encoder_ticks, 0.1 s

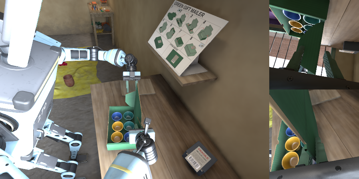R joints 113 42 -107 89 -33 42 -77, 542 -90 943, 0 82 -57, 100 0 0, 8. L joints 81 46 -54 91 -66 69 -60, 534 151 968, -2 -82 -58, 100 -2 -1, 45. Torso joints 433. Base. Camera 445 -442 1553, 12 71 -69, 99 -11 6
3336,2530,828,3066,1667,2522,1178,8,2965,2574,1430,3080,1295,2836,1363,45,433,0,0,2048

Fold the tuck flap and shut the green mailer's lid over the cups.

3336,2531,828,3067,1667,2520,1177,4,3076,2536,1402,3026,1253,2921,1428,45,433,0,0,2048
